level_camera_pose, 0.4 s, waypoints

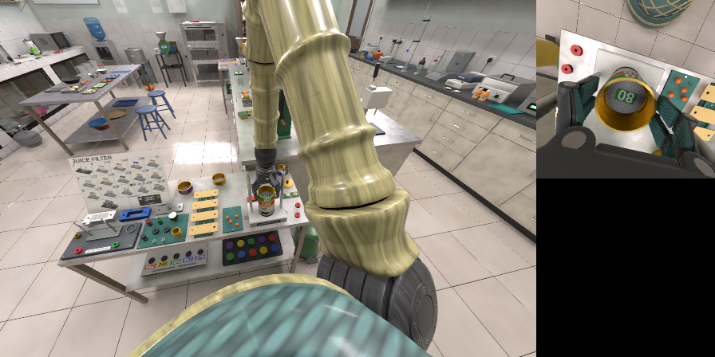R -8 627 553, 1 100 -1, -98 0 -19, 89. Base. Head -41 44. Camera 802, 0 69 72, 100 0 0
R498657388501600499402500481089 B500500500 E500500

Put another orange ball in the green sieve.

R498649388500600499402500481068
